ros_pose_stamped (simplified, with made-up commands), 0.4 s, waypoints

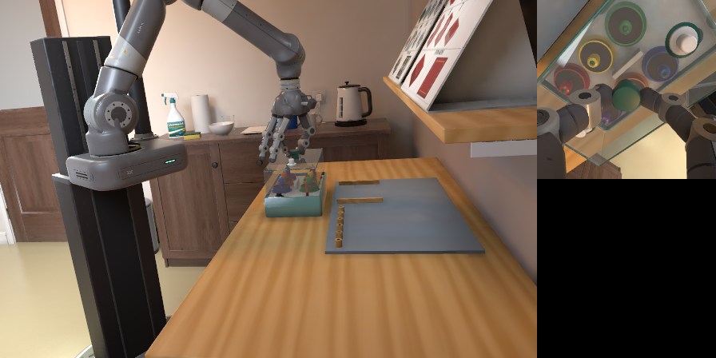R 365 397 168, -1 0 -100, -24 -97 1, 23, tips 0 -25 175, 30 100 175, 0 22 177, -30 95 177. Base. Camera 1184 -564 422, -67 69 -26, 73 68 -9
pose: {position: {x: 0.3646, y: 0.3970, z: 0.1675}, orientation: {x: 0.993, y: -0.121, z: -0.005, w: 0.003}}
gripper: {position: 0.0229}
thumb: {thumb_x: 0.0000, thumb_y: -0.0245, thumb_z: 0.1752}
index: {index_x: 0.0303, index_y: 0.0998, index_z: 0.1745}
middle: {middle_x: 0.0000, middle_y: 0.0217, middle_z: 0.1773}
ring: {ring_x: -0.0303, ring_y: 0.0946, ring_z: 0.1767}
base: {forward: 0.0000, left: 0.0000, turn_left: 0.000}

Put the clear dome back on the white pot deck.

pose: {position: {x: 0.3662, y: 0.3970, z: 0.1588}, orientation: {x: 0.993, y: -0.117, z: -0.010, w: 0.007}}
gripper: {position: 0.0081}
thumb: {thumb_x: 0.0000, thumb_y: -0.0061, thumb_z: 0.1684}
index: {index_x: 0.0303, index_y: 0.0995, index_z: 0.1747}
middle: {middle_x: 0.0000, middle_y: -0.0064, middle_z: 0.1653}
